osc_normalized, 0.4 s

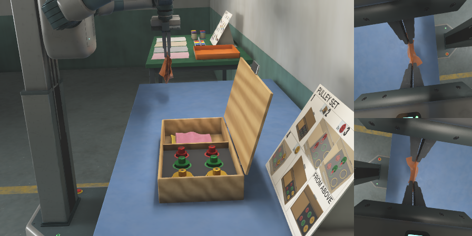R 456 64 1040, 0 14 -99, 100 2 0, 4. L 453 156 1039, 0 -14 -99, -100 -2 0, 4. Base. Camera 518 -1786 1379, -1 94 -33, 100 0 -4

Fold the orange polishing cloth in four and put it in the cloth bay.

[0.000, 0.000, 0.000, 0.000, 0.000, 0.000, 0.91, 0.000, 0.000, 0.000, 0.000, 0.000, 0.000, 0.90, 0.000, 0.000, 0.000]
